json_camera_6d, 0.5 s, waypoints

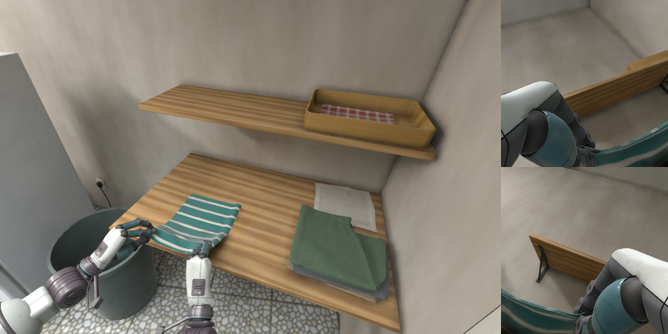R -150 261 743, -4 -25 97, 5 -97 -24, 0, tips 22 44 154, 30 61 154, 6 61 153. L -338 219 796, 62 -10 78, -22 93 30, 0, tips 21 -45 155, 29 -63 155, 6 -62 154. Base. Camera 1504, 2 -82 -57
{"right": {"position": [-0.150, 0.261, 0.743], "rotation": [-0.998, -0.044, -0.048, 0.054, -0.969, -0.243], "gripper": 0.000, "thumb": [0.022, 0.044, 0.154], "index": [0.030, 0.061, 0.154], "middle": [0.006, 0.061, 0.153]}, "left": {"position": [-0.338, 0.219, 0.796], "rotation": [0.753, 0.360, -0.551, -0.223, 0.927, 0.302], "gripper": 0.000, "thumb": [0.021, -0.045, 0.155], "index": [0.029, -0.063, 0.155], "middle": [0.006, -0.062, 0.154]}, "base": [0.000, 0.000, 0.000]}

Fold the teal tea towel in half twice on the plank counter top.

{"right": {"position": [-0.150, 0.242, 0.736], "rotation": [-0.997, -0.061, -0.056, 0.070, -0.979, -0.193], "gripper": 0.000, "thumb": [0.024, 0.068, 0.146], "index": [0.029, 0.049, 0.149], "middle": [0.006, 0.059, 0.152]}, "left": {"position": [-0.338, 0.199, 0.788], "rotation": [0.754, 0.342, -0.561, -0.238, 0.938, 0.252], "gripper": 0.000, "thumb": [0.023, -0.070, 0.146], "index": [0.029, -0.048, 0.149], "middle": [0.006, -0.057, 0.152]}, "base": [0.000, 0.000, 0.000]}
